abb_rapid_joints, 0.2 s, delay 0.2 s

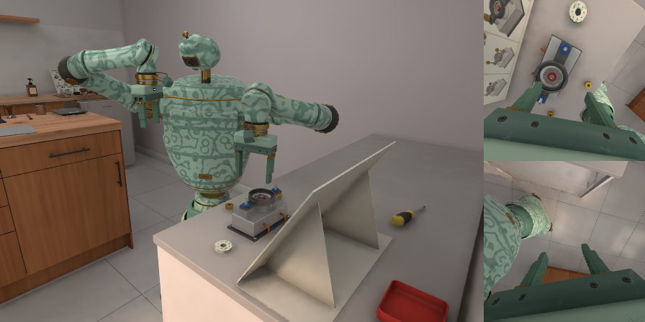R joints 135 38 -87 117 -98 121 141, 386 -131 249, -1 0 -100, 99 -17 -1, 65. L joints 105 43 -77 97 141 -131 79, 537 220 141, 0 -1 -100, -39 -92 1, 82. Torso joints 224. Base. Camera 1313 250 447, -94 -8 -32, -9 100 2
T_ROB_R: MoveAbsJ [134.9,37.5,-86.9,117.1,-98.3,121.2,140.6], vmax, fine, tool0;
T_ROB_R: g_MoveTo 64.8;
T_ROB_L: MoveAbsJ [105.0,42.7,-76.6,96.8,140.6,-130.6,79.4], vmax, fine, tool0;
T_ROB_L: g_MoveTo 81.8;
Set_torso [224.4];
Set_base [0.0,0.0,0.0];

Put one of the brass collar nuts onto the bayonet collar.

T_ROB_R: MoveAbsJ [134.9,37.4,-86.9,117.0,-98.3,121.2,140.6], vmax, fine, tool0;
T_ROB_L: MoveAbsJ [110.8,38.6,-86.5,108.0,137.9,-117.6,123.1], vmax, fine, tool0;
T_ROB_L: g_MoveTo 67.7;
Set_base [-0.1,0.2,0.0];
